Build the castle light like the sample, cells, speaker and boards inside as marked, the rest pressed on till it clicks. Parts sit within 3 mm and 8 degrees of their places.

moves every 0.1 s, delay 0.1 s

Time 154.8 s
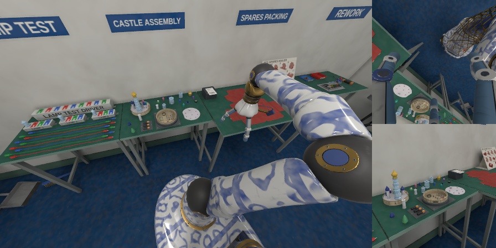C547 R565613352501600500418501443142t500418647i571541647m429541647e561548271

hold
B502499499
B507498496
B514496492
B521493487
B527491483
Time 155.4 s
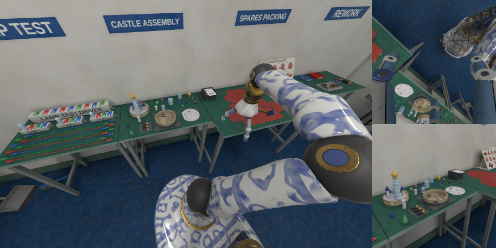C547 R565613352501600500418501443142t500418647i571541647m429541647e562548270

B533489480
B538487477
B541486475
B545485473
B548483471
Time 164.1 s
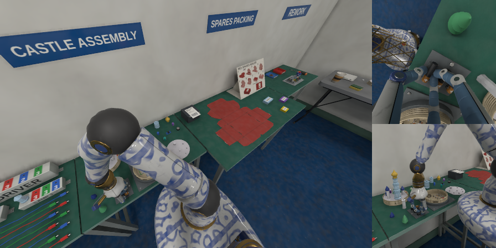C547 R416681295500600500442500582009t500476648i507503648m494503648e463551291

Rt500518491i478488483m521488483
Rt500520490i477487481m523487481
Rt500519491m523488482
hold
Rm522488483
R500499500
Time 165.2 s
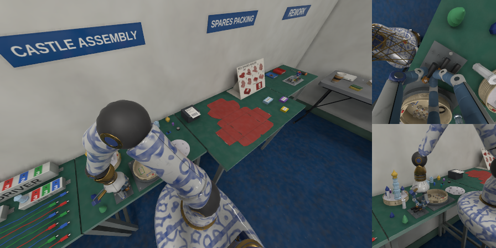C547 R421672300499600500442500582006t500478646i505502646m495502646e470547292

R537485543
R539494546
R540501546
R537508543500501500500
R532515538
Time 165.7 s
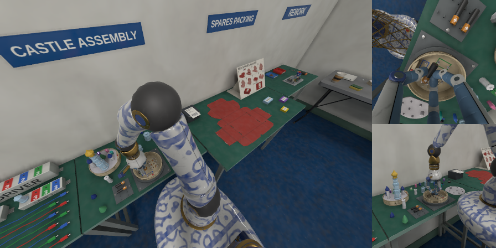C547 R441667324500600499443500582006t500478646i505502646m495502646e485541297

R521518525
R511517513
R504511505
hold
hold
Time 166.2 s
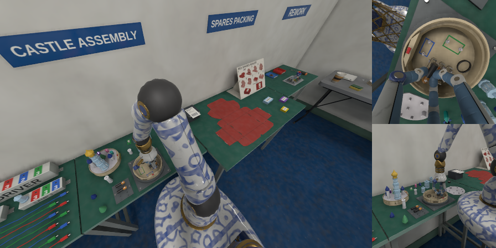C547 R450675333500600499444501583006t500478646i505502646m495502646e485544306

hold
hold
R501503500501499500500
R502506500
R502506500
R501505500
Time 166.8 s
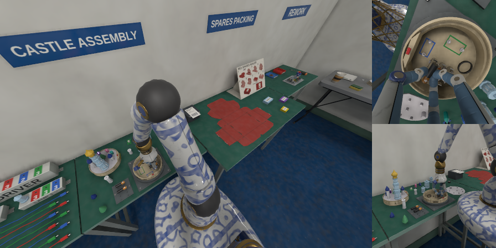C547 R450676333500600500443500582006t500478646i505502646m495502646e484544306

R500503500
R500501500
hold
hold
R500501500i478488483
Rt500514494i486493489m514493489
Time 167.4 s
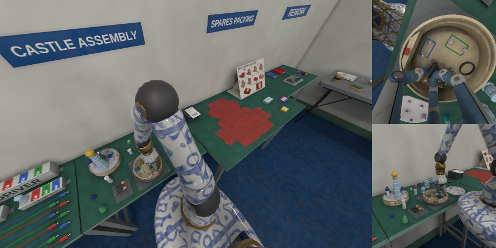C547 R450678333500600500443500582006t500478646i505502646m495502646e483545307

Rt500506498i502502497m499502497
R500497500t500500501i513508501m487508501
R500490500t500499501i514508502m486508502
R500486500i513506502m487506502
R501490500m494503501
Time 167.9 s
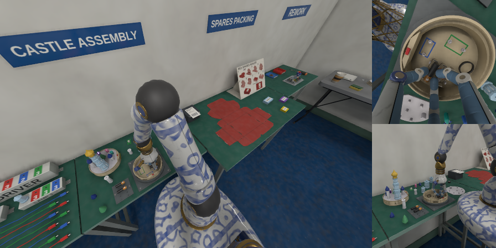C547 R450676333500600501443500582019t500479646i513508646m486508646e485544306

Ri502501500
R500500500
hold
Rt500503500i498499500m502499500
R501500499t500506500i496498500m504498500
R502500497i496498500m504498500
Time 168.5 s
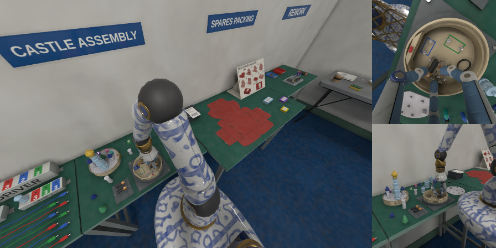C547 R450674333500600500443500582027t500479647i519511647m481511647e486543305

R502500496t500506500i496498500m504498500
R503500496t500505500i496498500m504498500
R503500496t500505500i496498500m504497500
R503500496t500506500i496497500m505497500
R502500497t500505500i496497500m505497500
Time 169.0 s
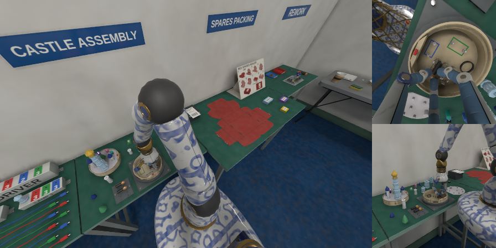C547 R452674331500600501443500582012t500488647i513508647m487507647e487542304

R501500498t500505500i496497500m505497500
R501503499t500506500i495498500m505497500
R501506499i495498500m505497500
R500508500i495497500m505497500
R500509500t500503498i497498498m503498498
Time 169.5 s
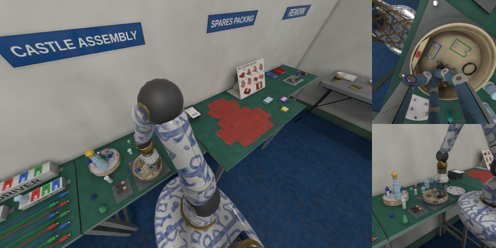C547 R452675330500600501443500582000t500494648i508505647m493504647e486542304

R499510501t500507496i495497497m506498497
R499510502
R499510502t500507497
R498509503i495501499m506501498
R497509503t500507496
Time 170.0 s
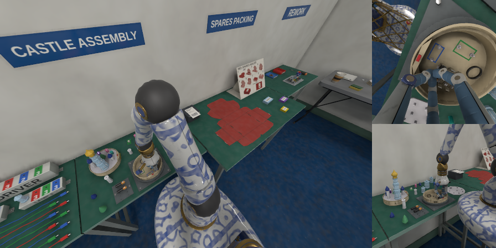C547 R453678330500600500443500582000t500491649i507500645m493500646e484544306

R497510504
R497509504t500508496i496503499m505503498
Rt500508496i496504499m504504499
Rt500523487i479494486m521494485
Rt500536473i465486467m535486466
R497504504t500540468i461483458m539482457
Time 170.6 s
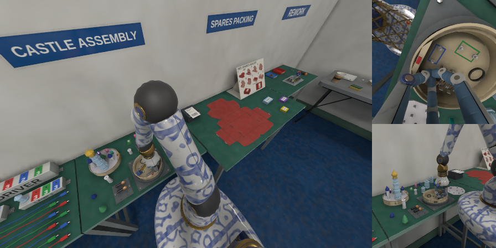C547 R453680330500600500443500582000t500490648i506498644m494498644e482545307

R498500502t500529478i471488473m530488472
R500495500t500506493i494501494m506501494
R501490500t500489498i513511502m488511502
R500486500t500487500i514512503m486512503
R499485501
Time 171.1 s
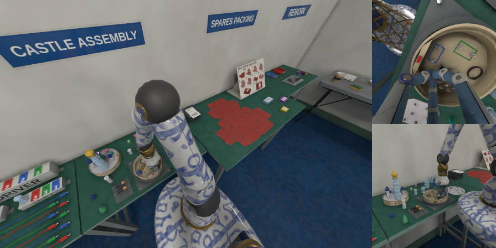C547 R453678329500600500443500582000t500490645i507501642m493501643e485543305

R498485502
R497489502
R497494503t500499500
hold
hold
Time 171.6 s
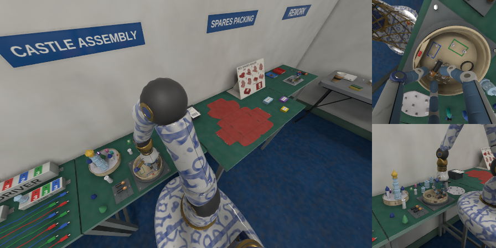C547 R452671330500600501443500582028t500478647i519511646m481511646e488541302

hold
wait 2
R500501500t500505500i496498500m504498500
R500502500
R500503501t500505500m504498500
R501504501t500505500i496498500m504497500
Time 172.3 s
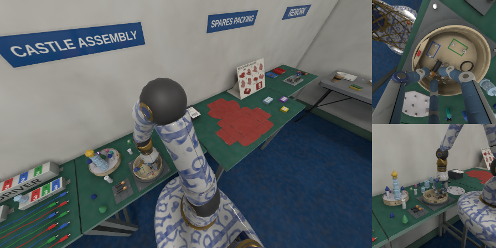C547 R452672330500600500443500582020t500482647i516509646m484509647e488541302

R500504501t500505500i496498500m504497500
R500503501t500505500m504497500
R500502501t500505500i496498500m505498500
R500502500t500505500i496498500m505498500
R500504500t500505500i496498500m505498500
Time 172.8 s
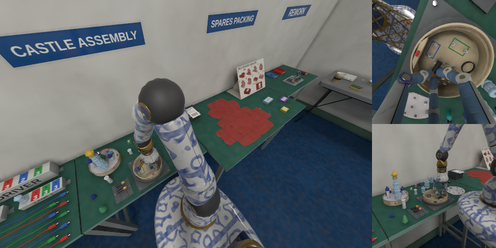C547 R452674331500600500443500582008t500489647i512507646m489506647e487542303

R500507500t500505500i496497500m505497500
R500508500t500505500i496497500m505497500
R500508500i496497500
R500507500t500502499m502498498
R500508499t500506497i494497497m506496497
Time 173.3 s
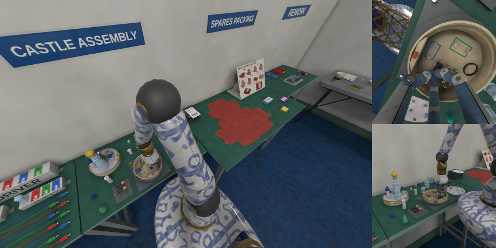C547 R452677331500600501443499582000t500493648i508504647m494504647e485543305

R501511499
R501513499
R501514499
R501516499t500506497m505498498
R501517499
Rt500505497m505499499
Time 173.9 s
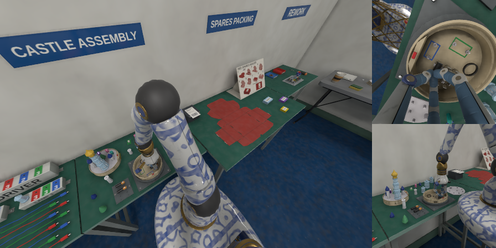C547 R451677332499600501443498582000t500493648i507502645m495502645e484544306

Ri496499499
hold
R501513498m504500500
R499500496t500503498i497501501m502501501
R495485494499499499500t500498499i500502502m498503502
R482477486t500496500i502502501m496503501
R470477477t500496500
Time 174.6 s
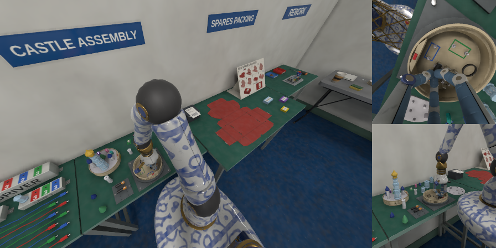C547 R451674330500600501442499582000t500492647i508504646m493504647e486542303

R461484471t500498500
R457490468m499500500
R455494467
R456497468m501499500
R460500470t500501500
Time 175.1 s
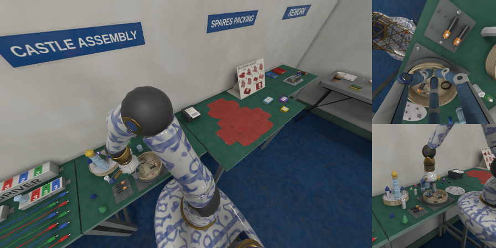C547 R430666314501600501442500582006t500489647i509505647m490506647e480542295

R465501473i499500500
R473503480m501499500
R483504488
R492503495
R498501498
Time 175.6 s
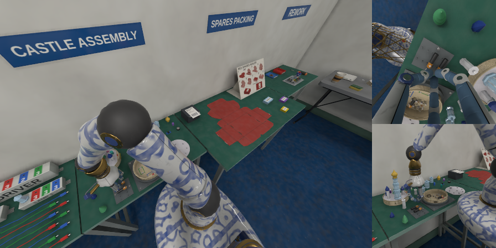C547 R413667302501600501442500582004t500490647i509506647m491505647e470547291

hold
hold
Rt500493499
hold
Rt500493499
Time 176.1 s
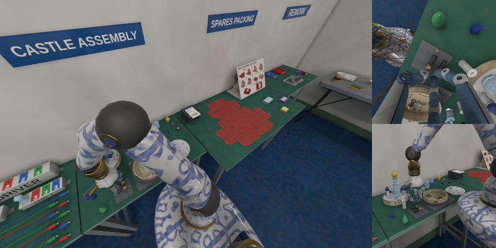C547 R412668301500600501442499582007t500485646i509505647m492505647e469547291

Rt500490501
Rt500490501
hold
Rt500497500
hold
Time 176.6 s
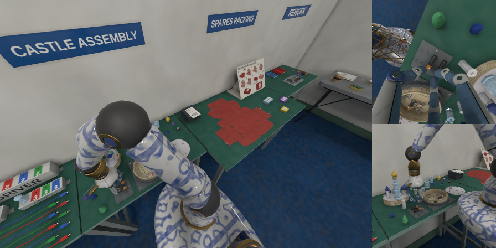C547 R412668301500600501442499582015t500474647i509505647m492505647e469547291

hold
R500509501499500500500
R499518502
R499524501
R500527500500499500500
R500522500
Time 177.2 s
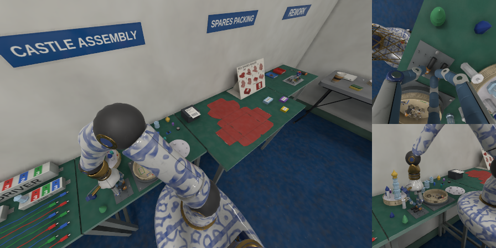C547 R412675301500600500442500582015t500474646i509505647m492505647e465550293

R500515501
R500507500
hold
Ri500499500
Ri501499500m499501500
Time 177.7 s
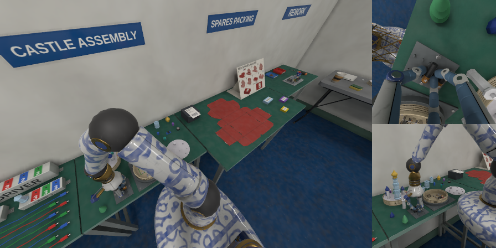C547 R412682302500600500442500581014t500474646i508505646m492505646e461554294

hold
Ri502499500m498501500
Ri502499501m498501501
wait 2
R501501500i500502501m501500501
R501502500
Ri500503501
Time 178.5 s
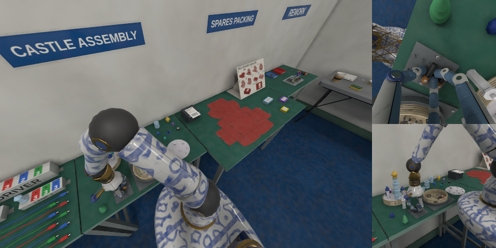C547 R412682301500600500442500581014t500474646i508504646m491505646e461554294

Ri501504501
Rm499500501
Ri501504501m498501501
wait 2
Rt500505500i496497500m504497500
hold
Rt500505500i496497500
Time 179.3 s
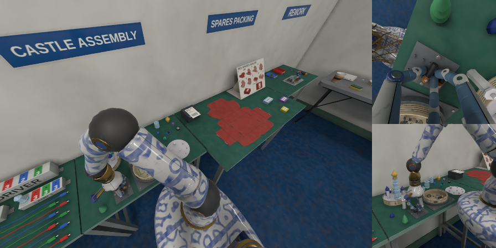C547 R412682302500600500442500581013t500475646i508506647m493505647e461554294

Rt500504499i496497497m505497497
Rt500511495i487492490m514493490
Rt500518491i479488483m521488483
Rt500519491i477487482m522488482
Rm523487482
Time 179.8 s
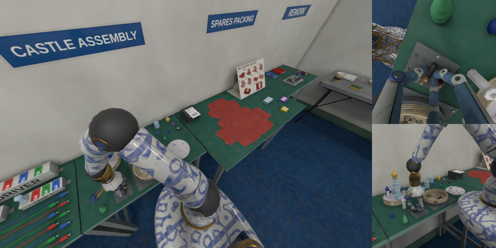C547 R412682301500600500442500581006t500478646i506503646m495502646e460554294

hold
hold
R500495501t500518491
R501485501
R507474509
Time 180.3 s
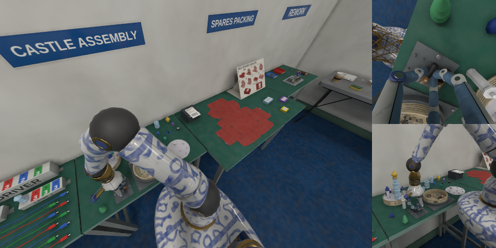C547 R412680302500600500442500581006t500478646i506502645m495502645e461554294

R518467524
R528471537
R534480544
R537490547500499500500
R537498549
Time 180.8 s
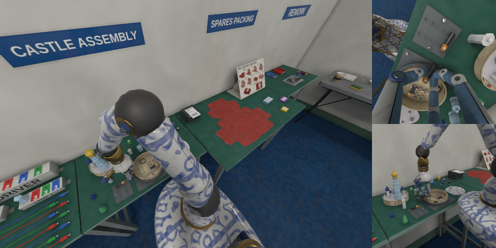C547 R425667319500600500441500581006t500478646i506502645m495502646e476545298

R536505548
R533512544
R526517534
R515518520
R507514509
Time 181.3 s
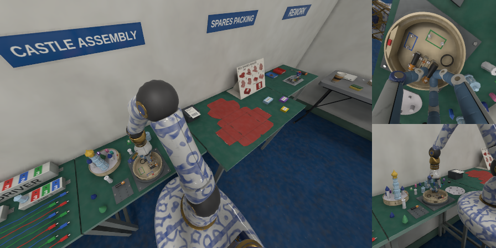C547 R443672341500600499441501581006t500478646i506502645m495502646e483545308

hold
R500501500
hold
R500500500
hold
hold
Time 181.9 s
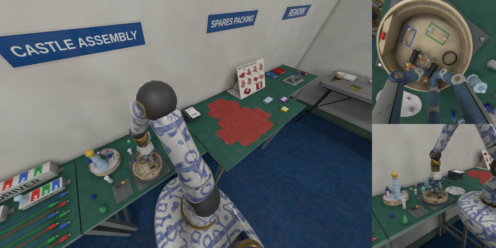C547 R444675343500600500441500581006t500478646i506502645m495502646e482547311

hold
R501503500
R501507500
R501507500
R500505500
hold
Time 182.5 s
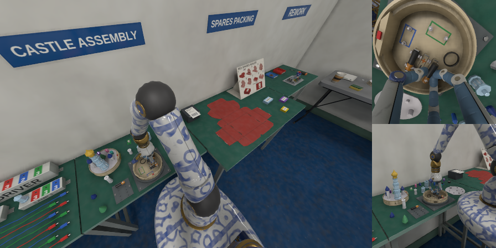C547 R444677343500600500441500581006t500478646i506502645m495502646e481548312

hold
hold
R500501500m522488483
Rt500514494i486493489m514493489
Rt500506498i501502497m498502497
R501498500t500500501i513508501m487508501
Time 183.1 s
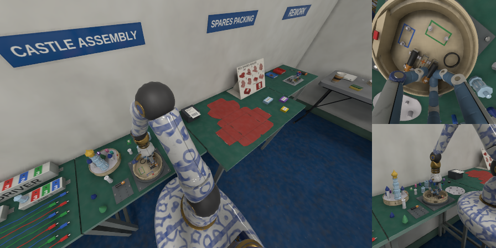C547 R444678343500600500441500581006t500478646i506502645m495502646e480549313

R501491500t500499501i514508502m486508502
R500485500t500498501m487507503
R500489500m492504501
Rm497501500
hold
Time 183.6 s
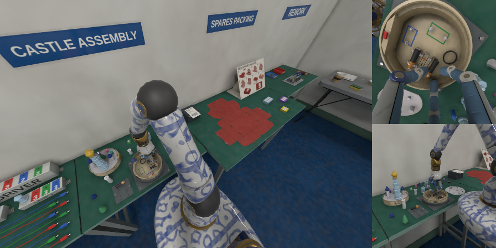C547 R444674343500600500441500581029t500478647i519511647m481511647e483547311

Rm501500500
Rt500504500i497498500m503499500
R501500499t500506500i495497500m504498500
R501500498m504497500
R502500497t500506500i495497500m504497500
R503500496t500506500i495497500m504497500
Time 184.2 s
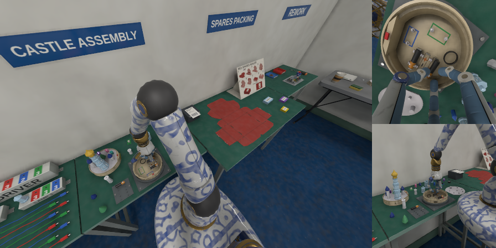C547 R444674342500600500441500581020t500483647i515509647m483509647e483546310

R503500496t500506500i495497500m505498500
R503500496t500506500i495497500m505498500
R502500497t500506500i495497500m505497500
R502500498t500506500i495497500m505497500
R501503499t500505500i495497500m505497500
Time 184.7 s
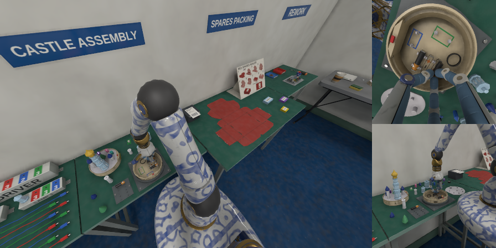C547 R446674340500600500441500581004t500492647i509505647m490506647e483546309

R500507499i495497499m505497499
R500508500t500503499i497498498m502498499
R501509500t500506497i494496497m506497497
R500511500
R500512500
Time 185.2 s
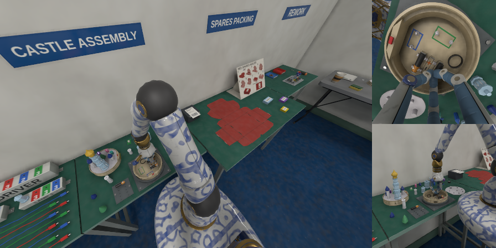C547 R446676340499600500441500581000t500493648i506502646m493503646e482546310

R500513501i494498498
R500512501i495499498
R500515501i495500498e495508510
R500516501t500506496
R500516500i495501499
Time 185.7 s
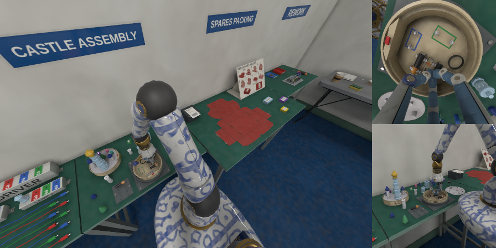C547 R445677341499600500441499581000t500492648i506501645m494501645e481547312

Rm504501500
hold
Rt500506497i496502500
R500513499499499499500m503502500
R499501497499495499500t500503498i498503501m502503501
R496489495499488499500t500499499i502505502m499504502
R489484489500476500500t500496499i504504501m498503501
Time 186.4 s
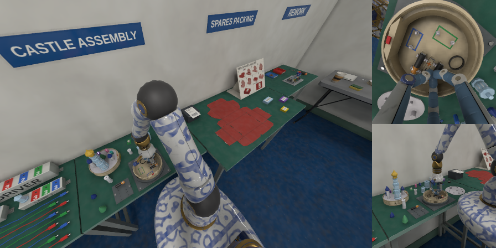C547 R446677340500600500438500579000t500492647i506503645m493503645e483547311

R484486484500465500500t500496500
R483492482500460500500
R483494483500458500500
R484495483500458500500t500501500
R484496484500457500500i500499500
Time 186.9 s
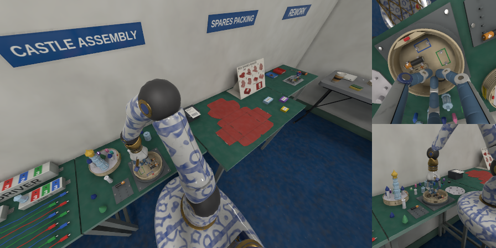C547 R437671331500600500402500517007t500488647i510507646m491506646e484545309

R485496485500457500500i499499500
R486497485499458500500
R486498485499458500500i499499500
R485497486500457501500t500501500i499499500m500499500
R486497485500457501500
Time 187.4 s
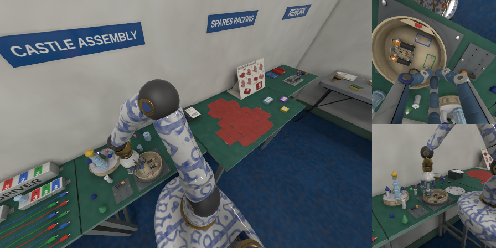C547 R429669323500600500416500446006t500489647i509506646m491506646e483546311

R486498485500457500500
R485498485500457500500
R484498484500458500500
R484498483500457500500
R483499483500457501500
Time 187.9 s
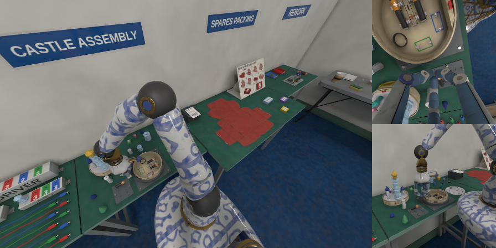C547 R421668314500600500483500401004t500490647i508505646m491505646e481550315

R483499482499460501500
R483499482499464500500
R486501486500473500500
R490502490500483501500
R495501495500491501500
